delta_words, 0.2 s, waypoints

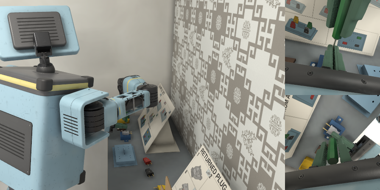R -93 678 1440, 0 100 0, -60 0 -80, 26. L -98 737 1439, 97 20 12, 12 1 -99, 2. Base. Camera 812, 0 35 94, 100 -1 0

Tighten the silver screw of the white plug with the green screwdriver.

R down 1 ccw 28 L right 0 tipaway 0 open 2 B500500500
